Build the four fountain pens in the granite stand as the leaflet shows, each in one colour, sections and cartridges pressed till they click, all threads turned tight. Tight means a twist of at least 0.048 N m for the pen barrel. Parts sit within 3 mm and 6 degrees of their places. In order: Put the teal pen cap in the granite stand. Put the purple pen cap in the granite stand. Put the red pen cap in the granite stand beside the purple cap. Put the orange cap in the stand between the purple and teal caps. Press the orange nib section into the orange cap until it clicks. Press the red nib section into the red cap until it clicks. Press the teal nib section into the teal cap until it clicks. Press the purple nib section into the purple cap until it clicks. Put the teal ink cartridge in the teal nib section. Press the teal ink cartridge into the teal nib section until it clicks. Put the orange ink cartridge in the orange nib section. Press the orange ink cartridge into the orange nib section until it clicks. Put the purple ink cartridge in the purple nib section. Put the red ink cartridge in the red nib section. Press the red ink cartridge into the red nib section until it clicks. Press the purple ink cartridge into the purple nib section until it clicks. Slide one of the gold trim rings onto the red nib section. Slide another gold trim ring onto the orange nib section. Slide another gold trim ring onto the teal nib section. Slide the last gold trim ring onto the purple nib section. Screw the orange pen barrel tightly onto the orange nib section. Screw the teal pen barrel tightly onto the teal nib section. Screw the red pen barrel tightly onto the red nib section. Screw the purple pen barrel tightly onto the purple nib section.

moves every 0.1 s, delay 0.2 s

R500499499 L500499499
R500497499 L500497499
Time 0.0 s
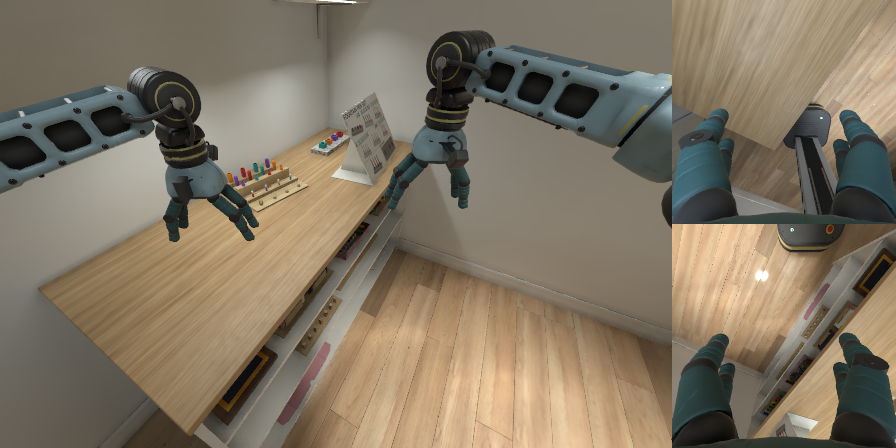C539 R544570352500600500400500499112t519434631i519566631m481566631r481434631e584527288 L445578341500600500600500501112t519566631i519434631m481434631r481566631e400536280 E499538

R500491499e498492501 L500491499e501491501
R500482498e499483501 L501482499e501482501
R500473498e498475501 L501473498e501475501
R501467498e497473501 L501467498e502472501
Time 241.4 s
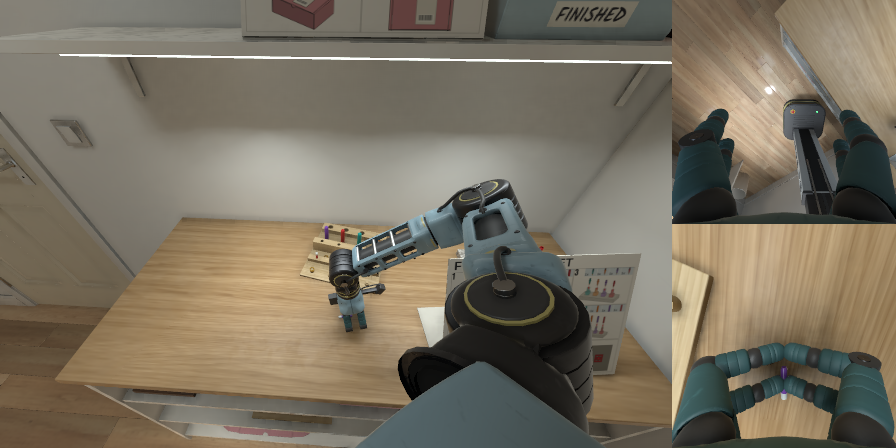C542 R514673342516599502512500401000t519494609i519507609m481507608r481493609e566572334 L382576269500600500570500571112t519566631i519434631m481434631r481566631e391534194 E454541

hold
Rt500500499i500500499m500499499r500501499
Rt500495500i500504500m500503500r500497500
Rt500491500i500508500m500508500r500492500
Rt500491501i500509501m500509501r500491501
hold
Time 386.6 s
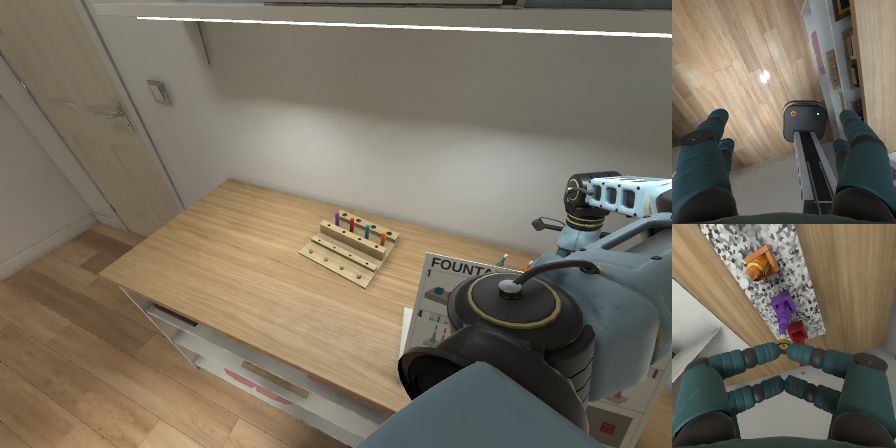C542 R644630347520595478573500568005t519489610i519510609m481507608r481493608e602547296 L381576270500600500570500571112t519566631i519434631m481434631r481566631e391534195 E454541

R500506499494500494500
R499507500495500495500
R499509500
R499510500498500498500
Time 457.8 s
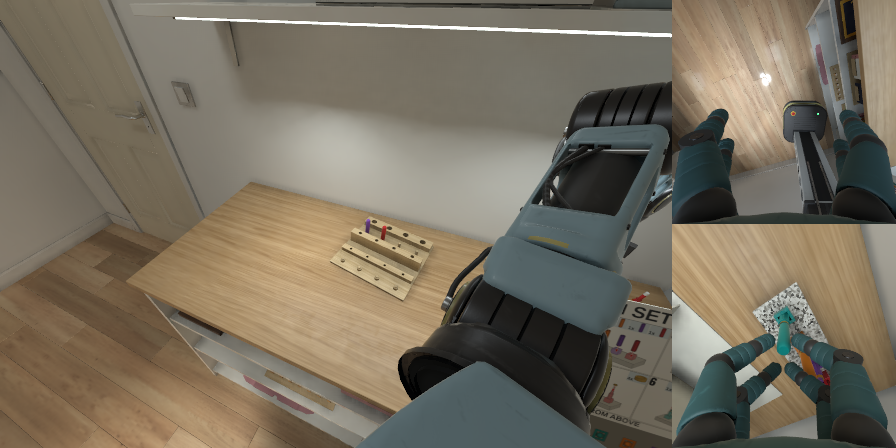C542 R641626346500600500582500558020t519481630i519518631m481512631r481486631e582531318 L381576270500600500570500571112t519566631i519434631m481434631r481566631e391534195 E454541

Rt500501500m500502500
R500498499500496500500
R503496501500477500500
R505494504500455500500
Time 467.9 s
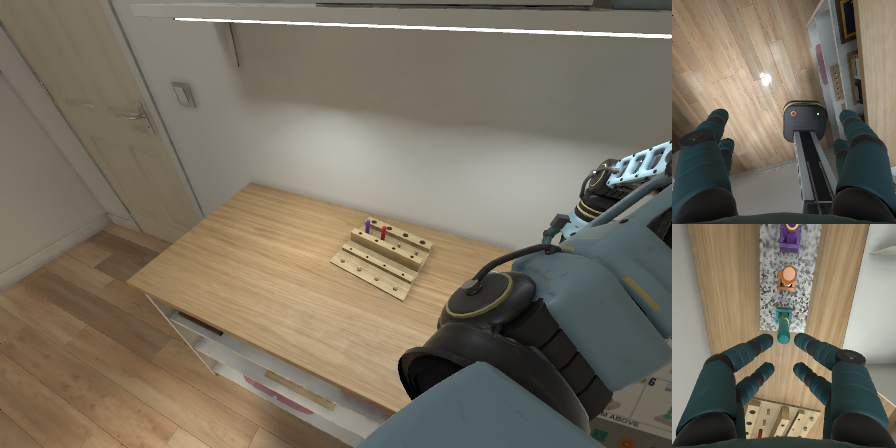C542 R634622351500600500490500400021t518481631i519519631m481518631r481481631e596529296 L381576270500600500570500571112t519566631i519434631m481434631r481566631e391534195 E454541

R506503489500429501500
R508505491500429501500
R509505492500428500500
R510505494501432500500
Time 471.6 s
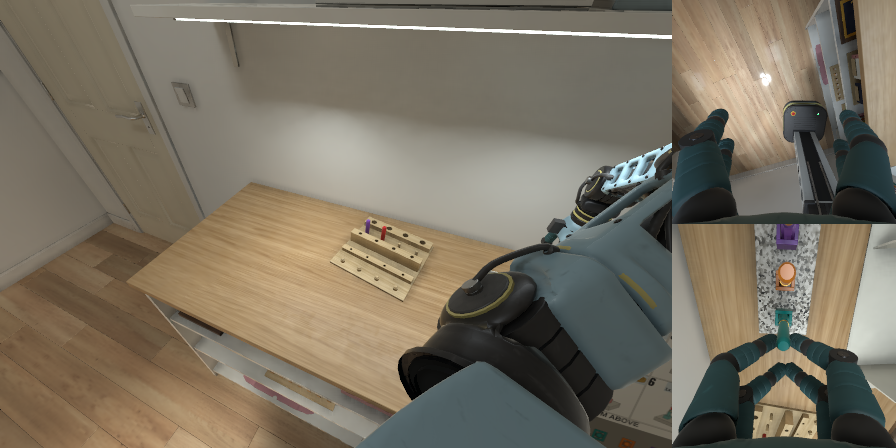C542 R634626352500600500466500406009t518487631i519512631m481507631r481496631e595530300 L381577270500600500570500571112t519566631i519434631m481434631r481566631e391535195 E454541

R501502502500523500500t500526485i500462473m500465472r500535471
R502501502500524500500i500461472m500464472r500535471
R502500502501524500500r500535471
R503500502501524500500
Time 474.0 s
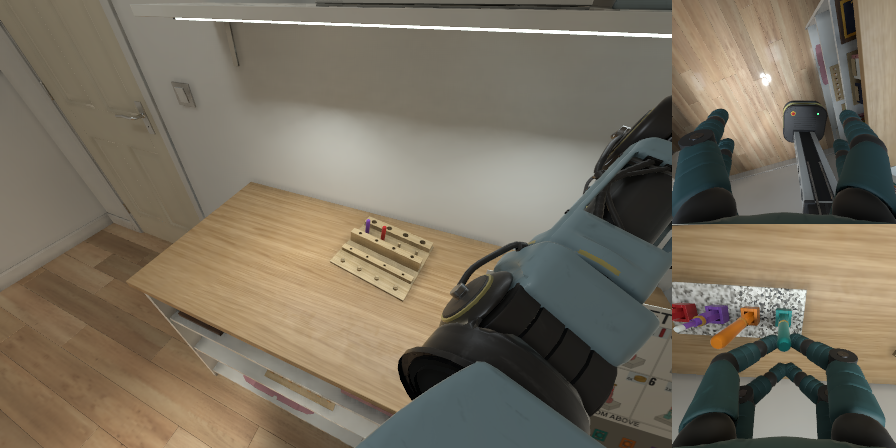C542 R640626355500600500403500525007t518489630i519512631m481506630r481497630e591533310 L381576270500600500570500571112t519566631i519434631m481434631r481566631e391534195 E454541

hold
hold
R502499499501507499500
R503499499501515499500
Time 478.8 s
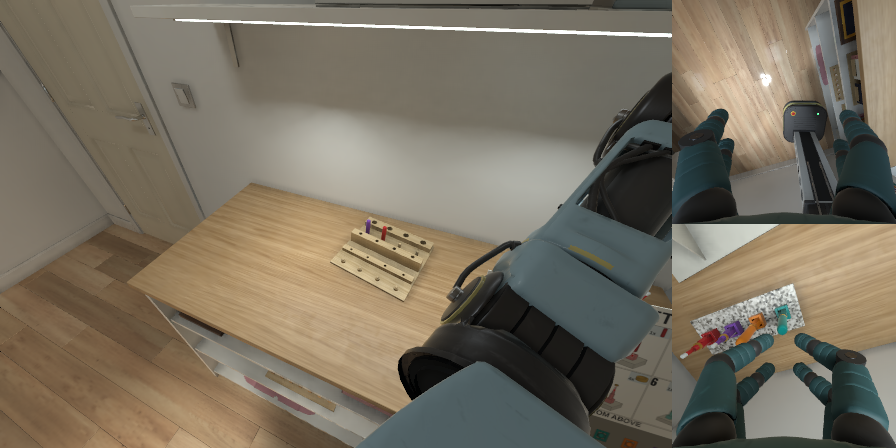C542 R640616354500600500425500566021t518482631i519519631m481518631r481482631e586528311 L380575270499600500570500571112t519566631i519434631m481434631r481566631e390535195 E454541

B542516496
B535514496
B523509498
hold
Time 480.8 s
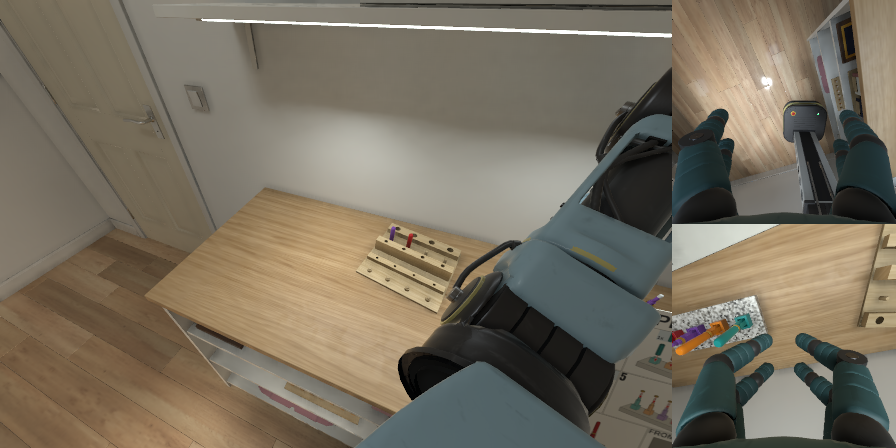C542 R637613357501600500411501546024t518480631i519520631m481520631r481480631e586525310 L381576270500600500570500571112t519566631i519434631m481434631r481566631e391534195 E454541

R455508520500439501500
R455508518500438501500
R455508516500438501500
R455508514501438501500
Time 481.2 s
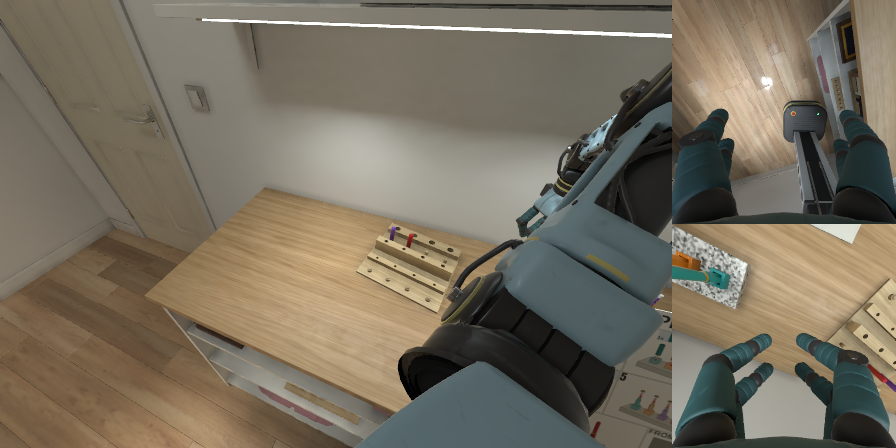C542 R622616364501600499403501476025t518480631i519520631m481520631r481480631e585522309 L381576270500600500570500571112t519566631i519434631m481434631r481566631e391534195 E454541

R456508512501438501500
R458508511501438501500
R460508511500438500500
R462508510500438500500
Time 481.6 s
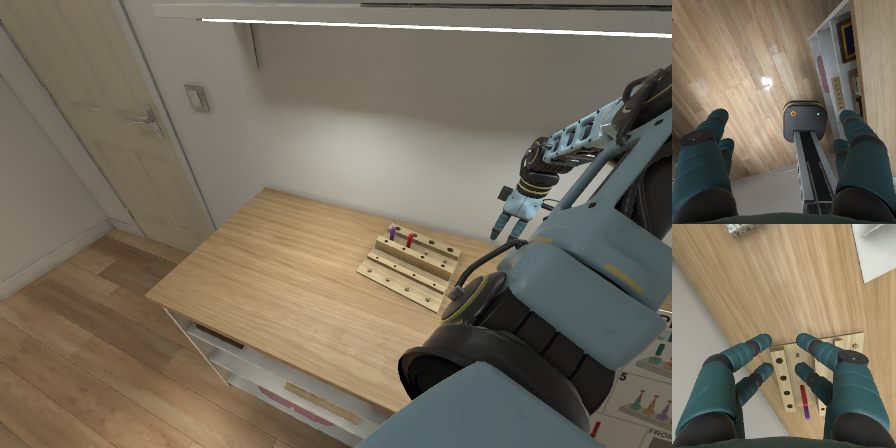C542 R606619369500600500446500416025t518480631i519521631m481520631r481480631e585522308 L381576269500600500570500571112t519566631i519434631m481434631r481566631e391534195 E454541

R463508509500438501500
R465508509500438501500
R467508510501438501500
R469508510501438501500
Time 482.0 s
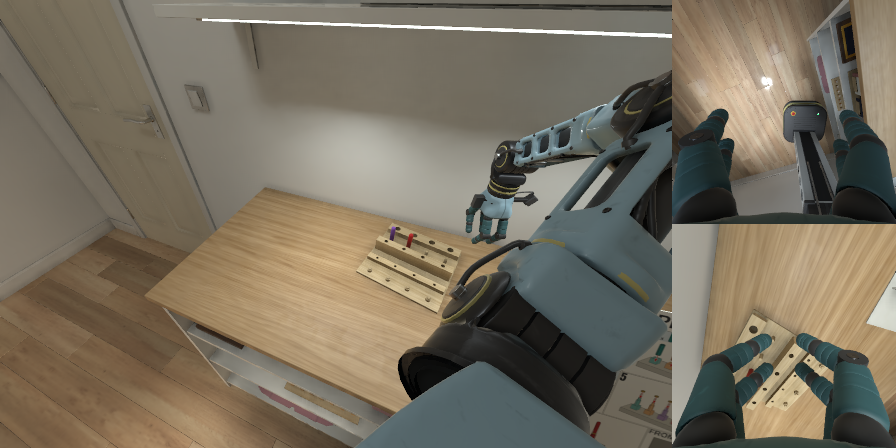C542 R593622373500600499518499402025t518480631i519521631m481520631r481480631e587525309 L381576269500600500570500571112t519566631i519434631m481434631r481566631e391534195 E454541

R470508511501438500500
R472508512500438500500
R473508514500438500500
R474509516500438501500
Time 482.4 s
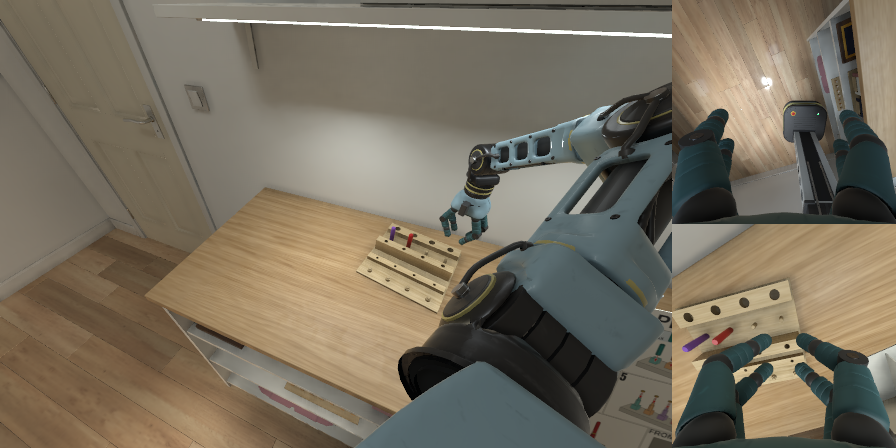C542 R583625377500600500580500440025t518480631i519521631m481520631r481480631e588531312 L381576269500600500570500571112t519566631i519434631m481434631r481566631e391534195 E454541

R474509517501438501500
R475508519501438500500
R474509521501438500500
R474512522501439500500
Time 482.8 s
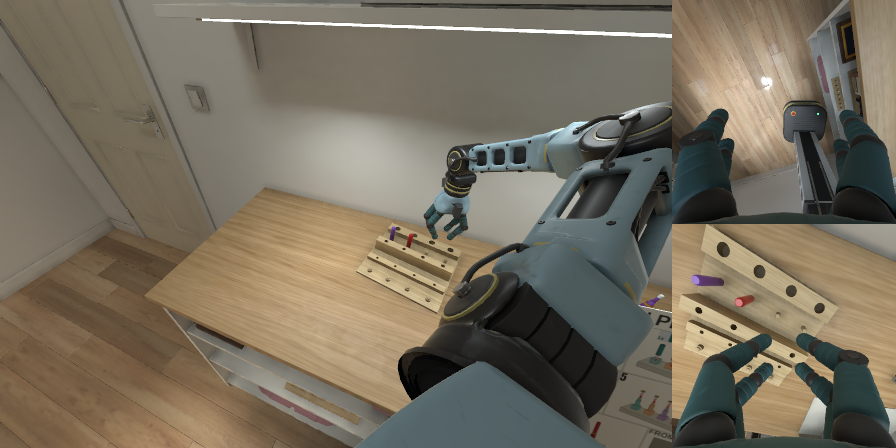C542 R574628384500600499599500511025t518480631i519521631m481520631r481480631e588539316 L381576269500600500570500571112t519566631i519434631m481434631r481566631e391534194 E454541

R476517522501443500500
R482523516501459500500
R490526508500476500500
R496519502500490500500
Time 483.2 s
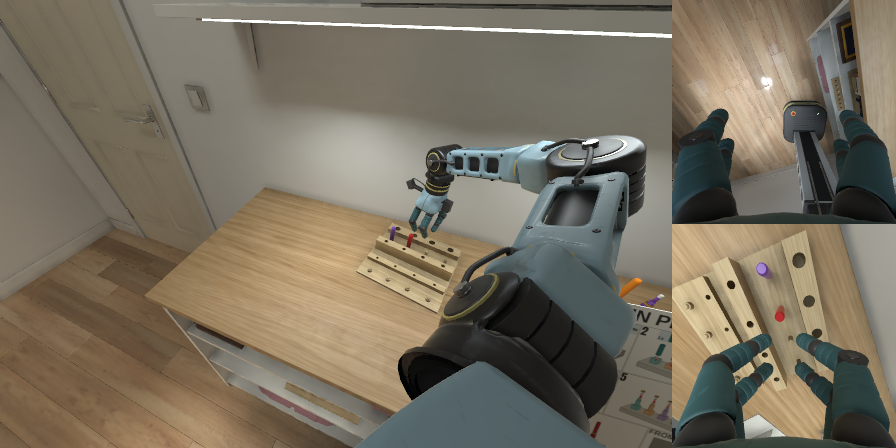C542 R566634392500600500571500570025t518480631i519521631m481520631r481480631e585551323 L381576269500600500570500571112t519566631i519434631m481434631r481566631e391534194 E454541

hold
hold
R500500498501500500500
hold
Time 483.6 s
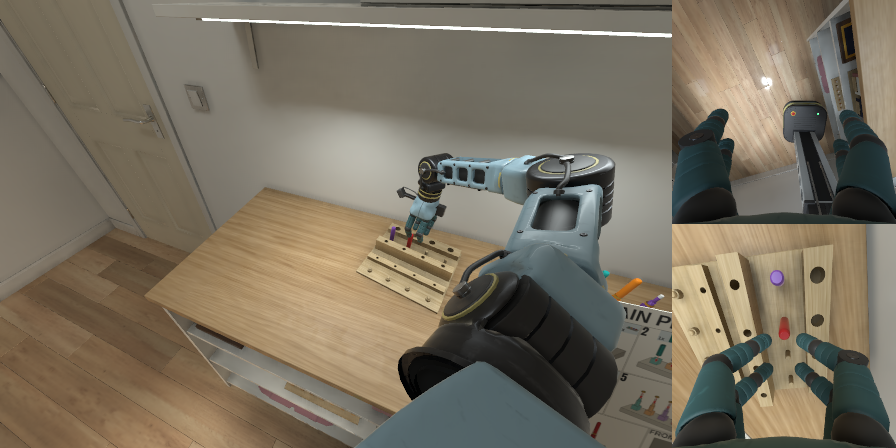C542 R565639392500600499565500576025t518480631i519521631m481520631r481480631e584555324 L381576269500600500570500571112t519566631i519434631m481434631r481566631e391534194 E454541

R500499499
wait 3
R500498499
hold
hold
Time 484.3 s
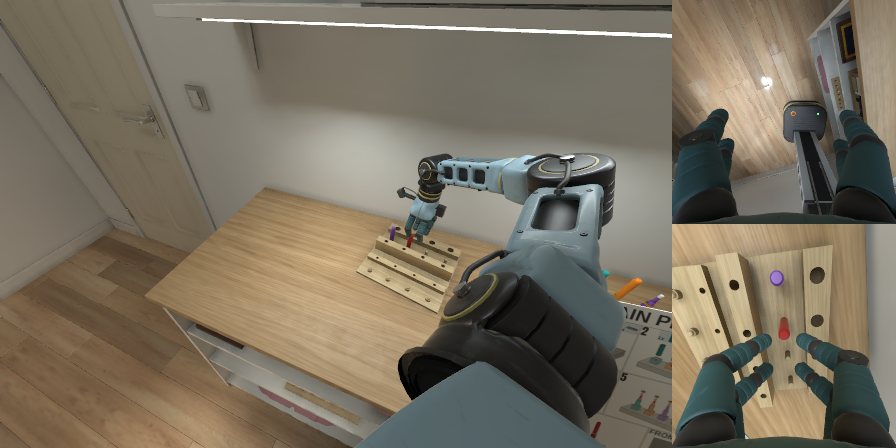C542 R565639393500600500565500576025t518480631i519521631m481520631r481480631e584555324 L381576269500600500570500571112t519566631i519434631m481434631r481566631e391534194 E454541

hold
R501505498
R501511498
R501516498
R501516498
R500512498
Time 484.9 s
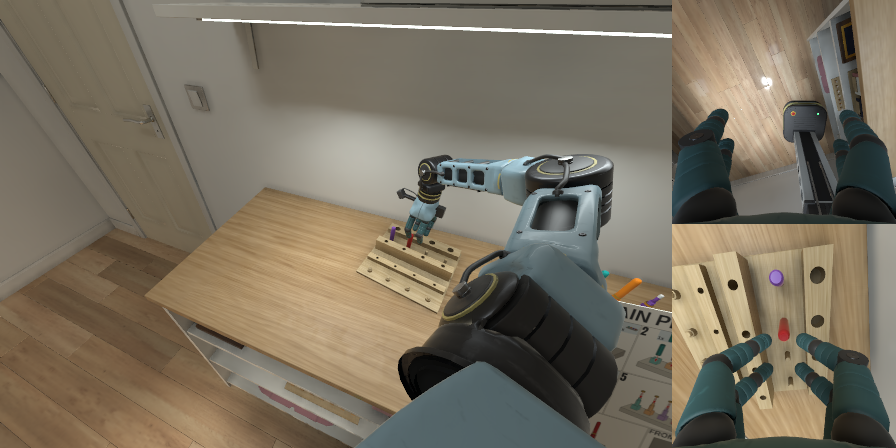C542 R565641393500600500565500576025t518480631i519521631m481520631r481480631e583557325 L381576269500600500570500571112t519566631i519434631m481434631r481566631e391534194 E454541

hold
hold
Rt500506500i500495500m500496500r500504500
hold
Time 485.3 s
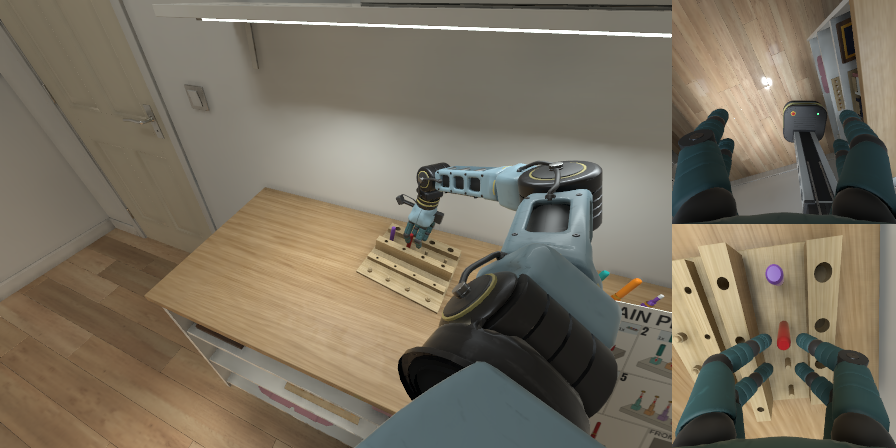C542 R565646392500600500565500576025t518480631i519521631m481520631r481480631e583559325 L381576269500600500570500571112t519566631i519434631m481434631r481566631e391534194 E454541

Rt500506500m500496500r500504500
Rt500506500i500495500m500496500r500504500
Rt500506500i500495500m500496500r500504500
Rt500506499i500495500m500496500r500504500
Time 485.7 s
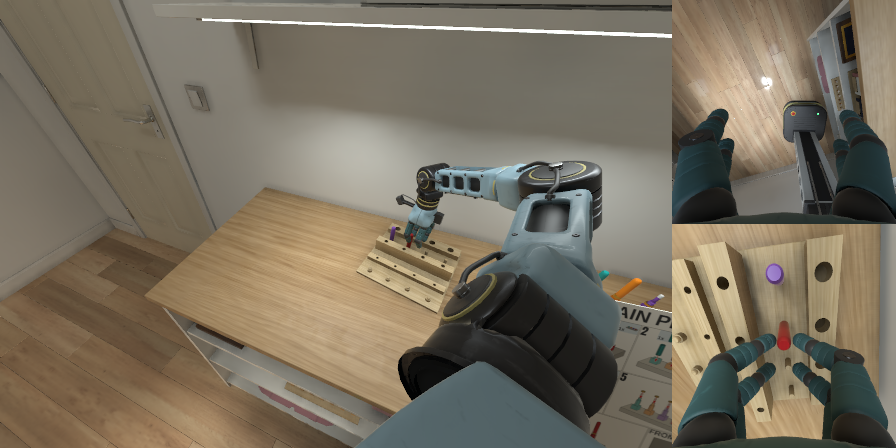C542 R565646392500600500565500576014t518486631i519516631m481517631r481483631e583559325 L381576269500600500570500571112t519566631i519434631m481434631r481566631e391534194 E454541

Rt500500499i500500499m500496500r500504500
Ri500500499m500496500r500504500
Rm500496500r500504500
Rm500496500r500504500
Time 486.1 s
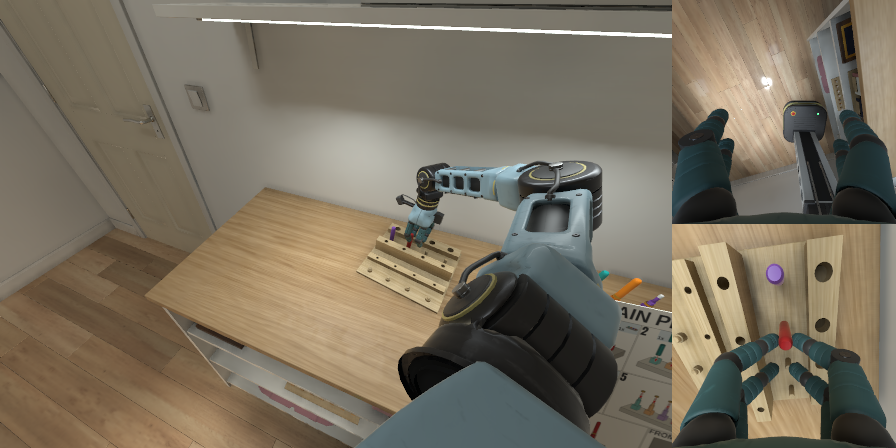C542 R565645393500600500565500576012t518488631i519516632m481512631r481488631e583559325 L381576269500600500570500571112t519566631i519434631m481434631r481566631e391534194 E454541

Rm500496500r500504500
Rm500496500r500504500
Rm500498500r500502500
Rt500503499i500495498m500497498r500503498
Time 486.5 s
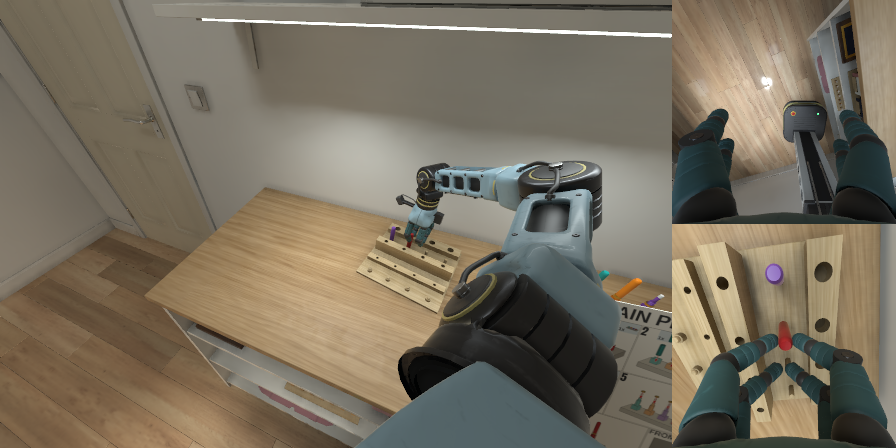C542 R565646392500600500565500576013t518487631i519516631m481508631r481492631e583559325 L381576269500600500570500571112t519566631i519434631m481434631r481566631e391534194 E454541

Rt500506498i500490497m500492496r500508496
hold
Rt500506498i500491497
Rm500492497r500508497
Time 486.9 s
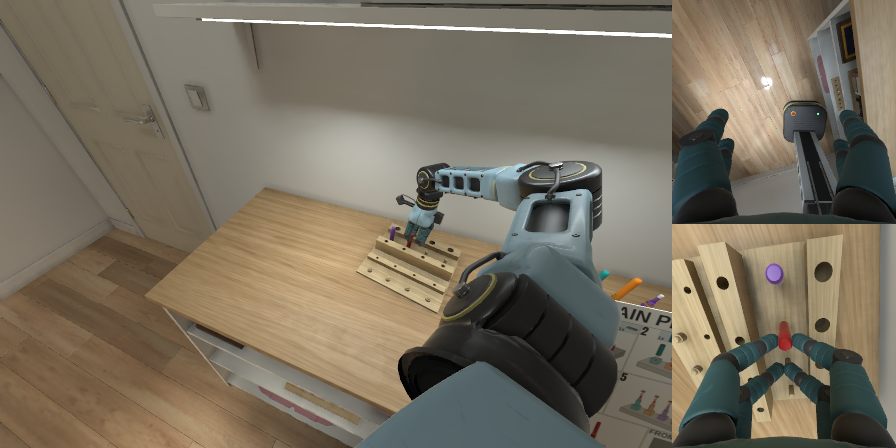C542 R565646392500600500565500576010t518488631i519514631m481506630r481494630e583559325 L381576269500600500570500571112t519566631i519434631m481434631r481566631e391534194 E454541

hold
hold
R500486499
R500472499
R500457499
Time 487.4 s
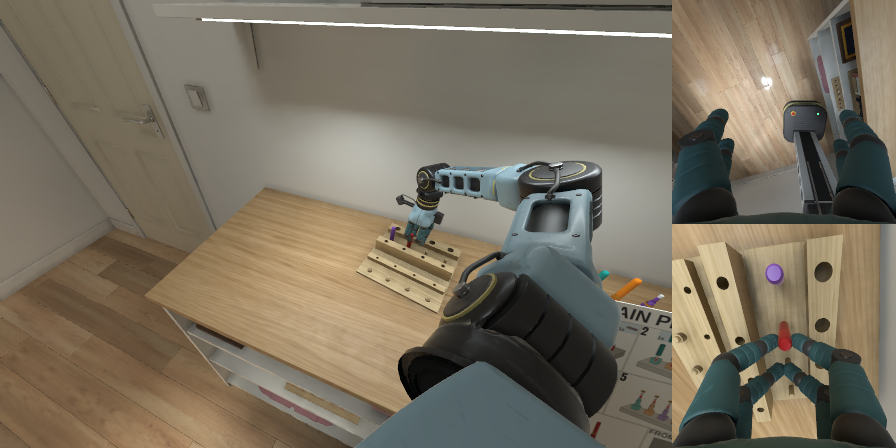C542 R565645392500600500565500576010t518488631i519514631m481506630r481494630e583558325 L381576269500600500570500571112t519566631i519434631m481434631r481566631e391534194 E454541

R500451498
R500452498
R500458498
R500472499
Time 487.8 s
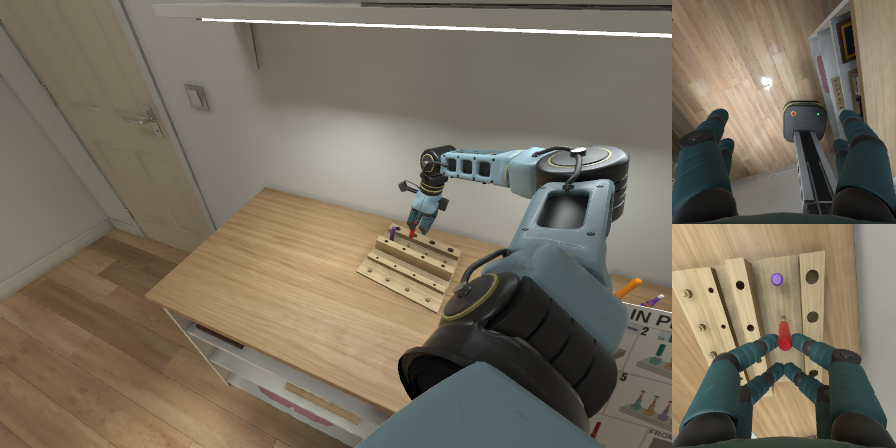C542 R565629393500600500565500576010t518488631i519514631m481506630r481494630e585550322 L381576269500600500570500571112t519566631i519434631m481434631r481566631e391534194 E454541

hold
hold
hold
hold
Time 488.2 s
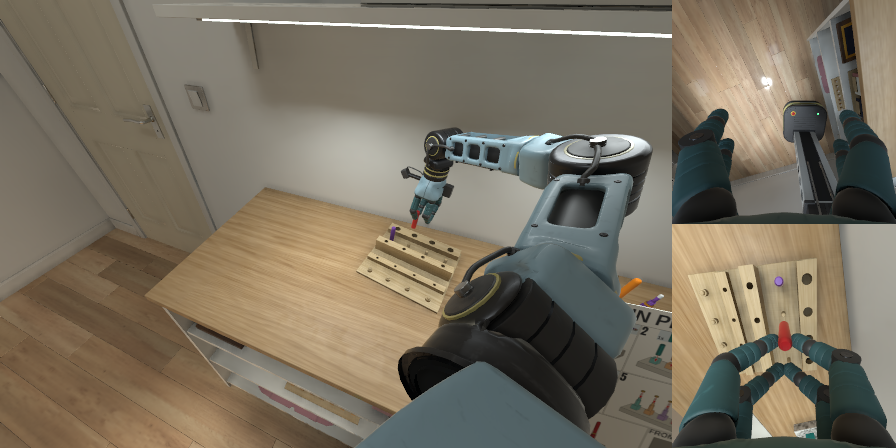C542 R565623393500600500565500576010t518488631i519514631m481506630r481494630e586548321 L381576269500600500570500571112t519566631i519434631m481434631r481566631e391534194 E454541

hold
hold
hold
R500500497
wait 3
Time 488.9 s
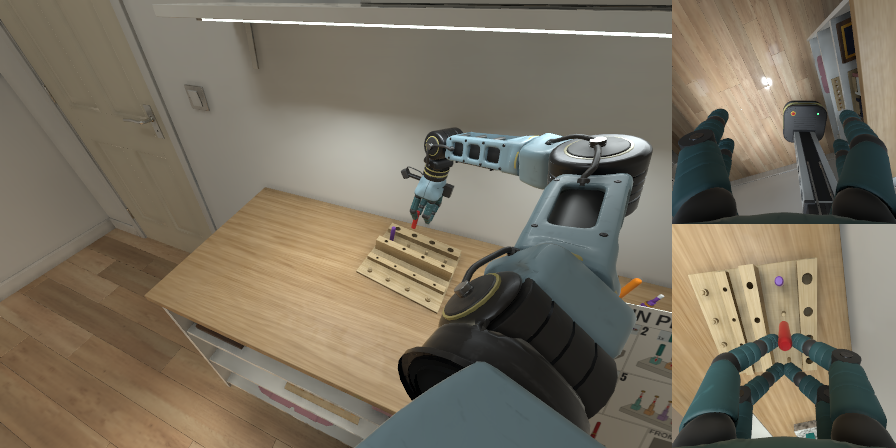C542 R565623392500600500565500576010t518488631i519514631m481506630r481494630e586548321 L381576269500600500570500571112t519566631i519434631m481434631r481566631e391534194 E454541

B499500500
B492497497
B479491493
B464485489
B454481486
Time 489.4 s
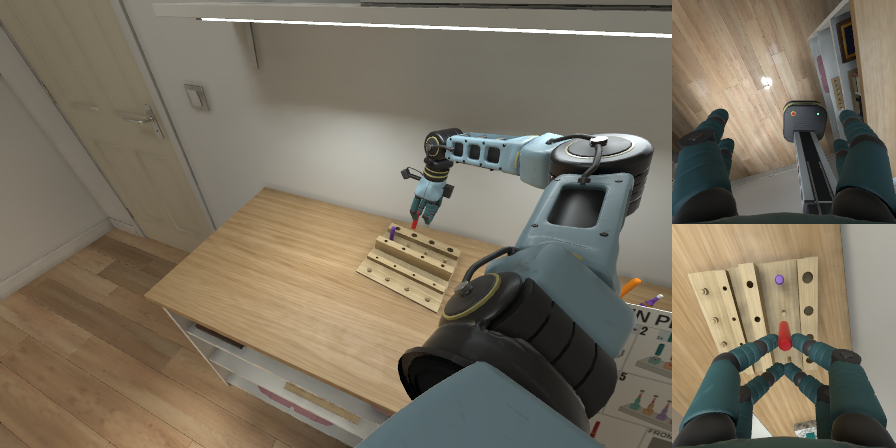C542 R566623392501600500565500576010t518488631i519514631m481506630r481494630e590547319 L382577269501600500570500571112t519566631i519434631m481434631r481566631e395534193 E454541

B450479484
B451480484
B458483486
B470488490
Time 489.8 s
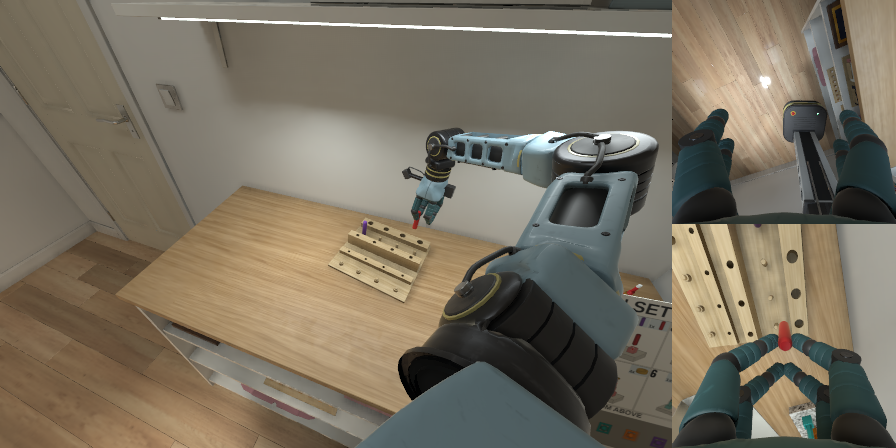C542 R565623392500600500565500576010t518488631i519514631m481506630r481494630e588547320 L382575269500600500570500571112t519566631i519434631m481434631r481566631e393534194 E454541

B485494495
B492496497
B485492495
B471485491
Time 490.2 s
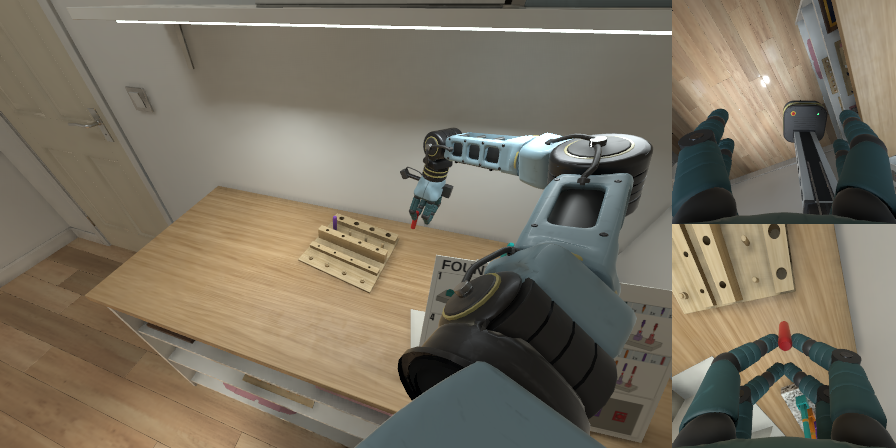C542 R564623392500600500565500576010t518488631i519514631m481506630r481494630e584548322 L380576269500600500570500571112t519566631i519434631m481434631r481566631e390535195 E454541

B458479488
B451476486
B451476485
B457478487
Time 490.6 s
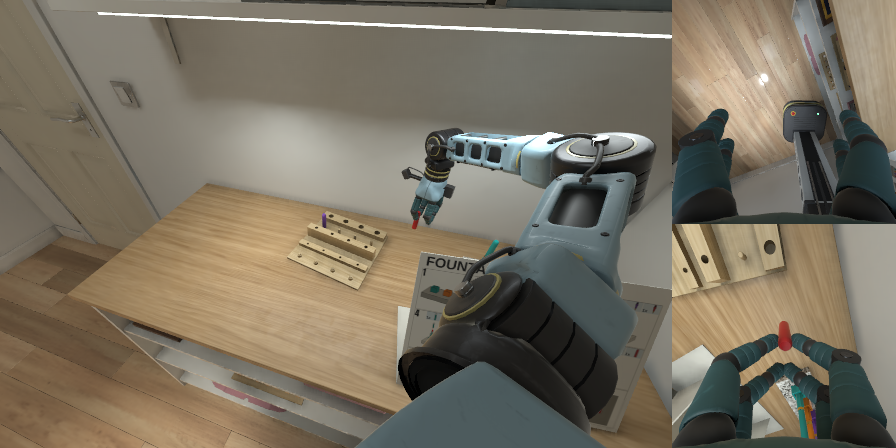C542 R566623392500600500565500576010t518488631i519514631m481506630r481494630e587546320 L382576269500600500570500571112t519566631i519434631m481434631r481566631e392534193 E454541

B467483490
B481491495
hold
hold
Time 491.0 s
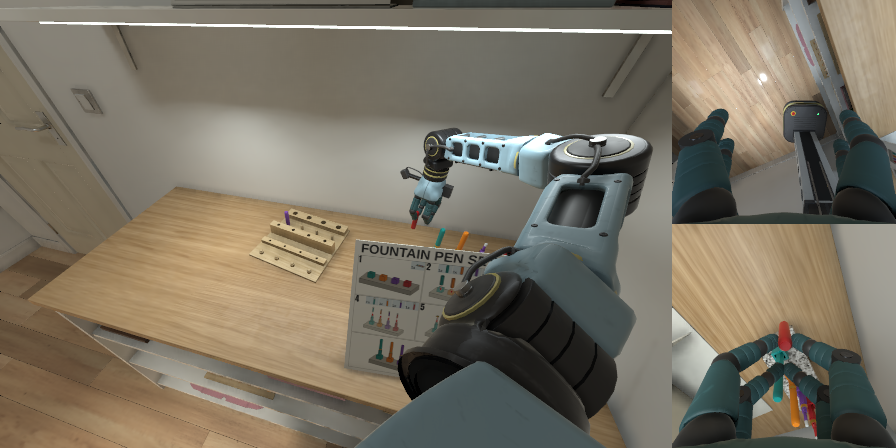C542 R564623392500600500565500576010t518488631i519514631m481506630r481494630e584548321 L380576269500600500570500571112t519566631i519434631m481434631r481566631e390535195 E454541

hold
R501500500
hold
hold
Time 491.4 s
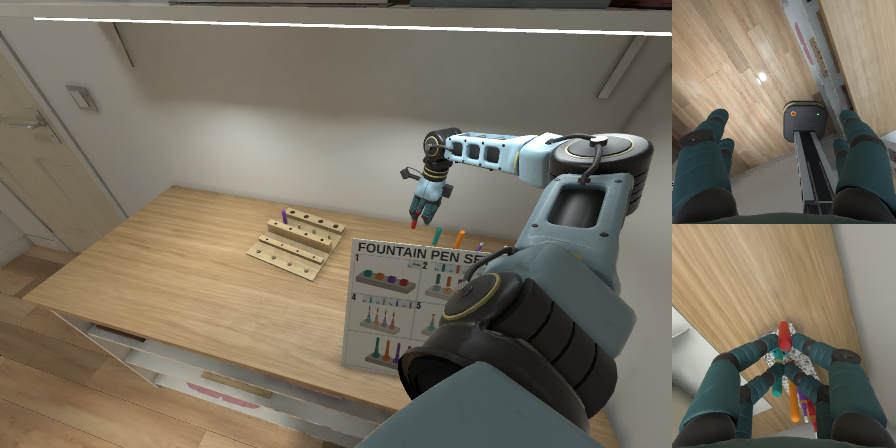C542 R565623392501600500565500576010t518488631i519514631m481506630r481494630e587548321 L381577269501600500570500571112t519566631i519434631m481434631r481566631e392534194 E454541

hold
hold
hold
hold
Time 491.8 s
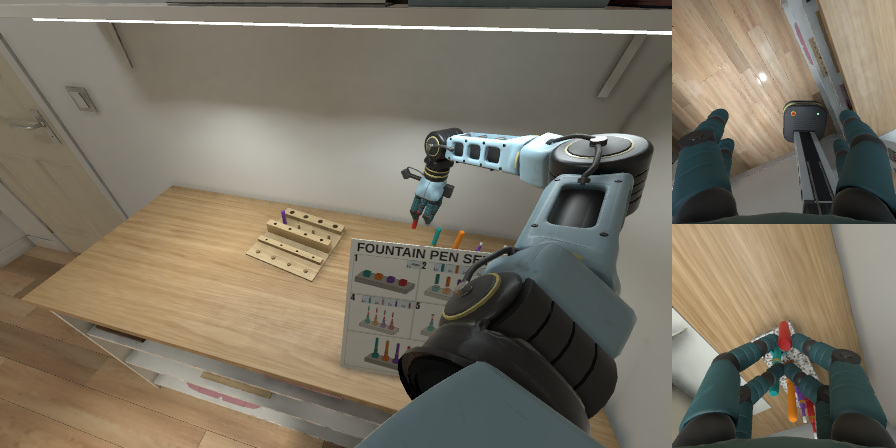C542 R565623392500600500565500576010t518488631i519514631m481506630r481494630e585548321 L381576269500600500570500571112t519566631i519434631m481434631r481566631e391534194 E454541

hold
R504487497
R508476495500499500500
R522470488500498500500
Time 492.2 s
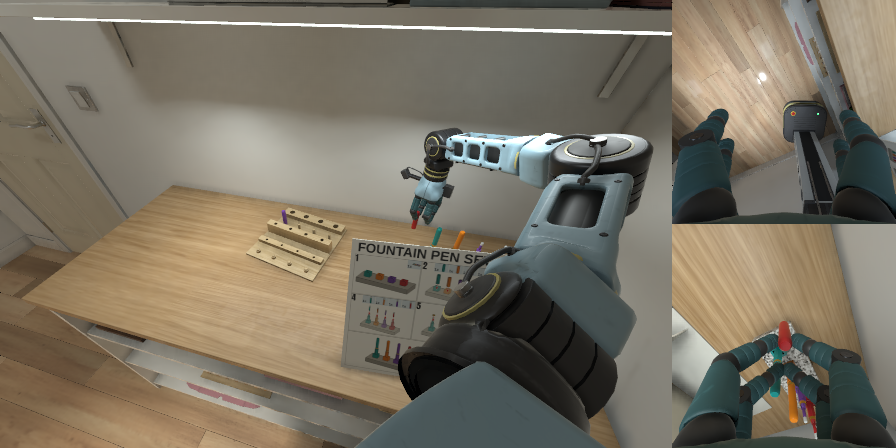C542 R565623392500600500565500576010t518488631i519514631m481506630r481494630e586547321 L382576269500600500570500571112t519566631i519434631m481434631r481566631e391534194 E454541

R537472482500496500500
R551478476500495500500
R558483473500495500500
R561486472500495500500
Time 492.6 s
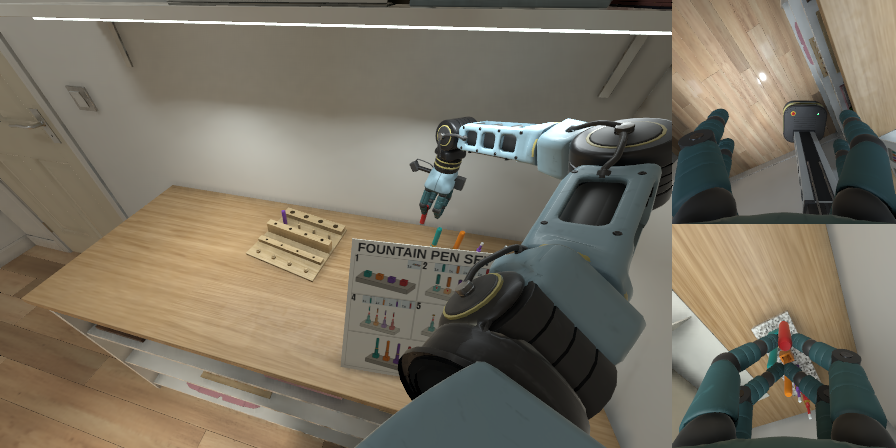C542 R573614389500600500562500578010t518488631i519514631m481506630r481494630e589538314 L381576269500600500570500571112t519566631i519434631m481434631r481566631e391534194 E454541

R561487472500495500500
R561487472499494500500
R561487472499494500500
R560489472499494499500
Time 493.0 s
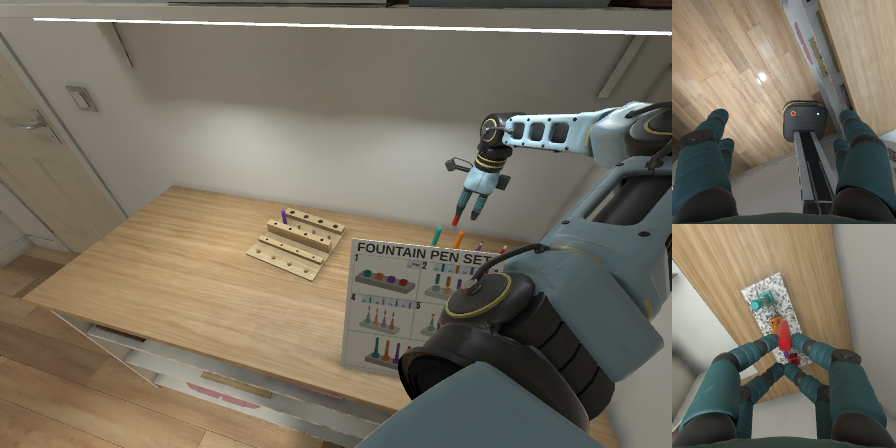C542 R594609380500600501557500582010t518488631i519514631m481506630r481494630e593531304 L381576269500600500570500571112t519566631i519434631m481434631r481566631e391534195 E454541

R557494474500495499500
R546506479500496499500
R533518484500497499500
R519525491
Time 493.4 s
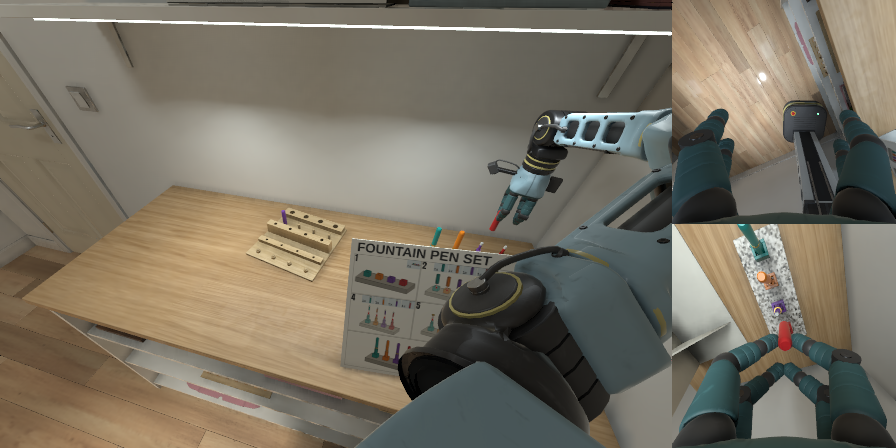C542 R614606371500600500551500586010t518488631i519514631m481506630r481494630e596531298 L381576270500600500570500571112t519566631i519434631m481434631r481566631e391534195 E454541

R509526495
R503518498
hold
hold
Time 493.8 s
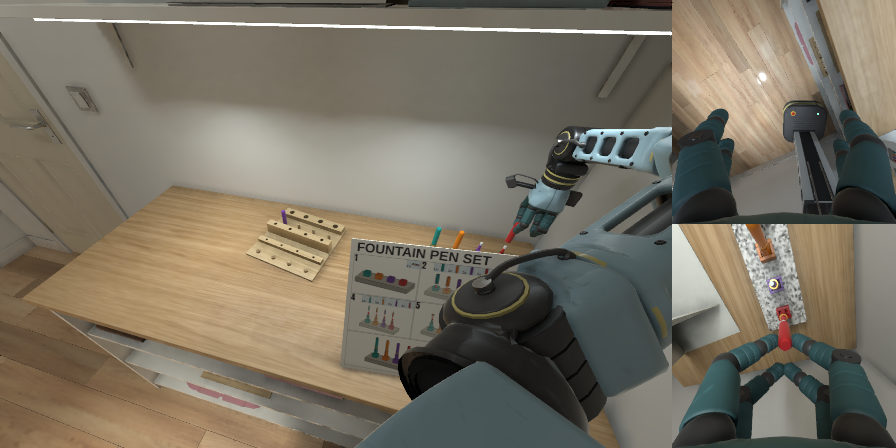C542 R621615368500600500550500587010t518488631i519514631m481506630r481494630e597535299 L381576270500600500570500571112t519566631i519434631m481434631r481566631e391534195 E454541

hold
hold
hold
hold
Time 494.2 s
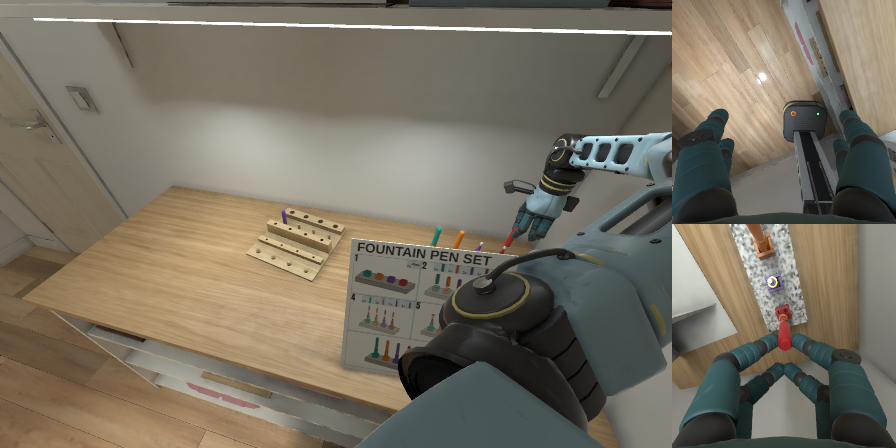C542 R621616368501600500550500587010t518488631i519514631m481506630r481494630e597535299 L381576270500600500570500571112t519566631i519434631m481434631r481566631e391534195 E454541

hold
hold
R499499499
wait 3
R500500497
R500501496
R500505497
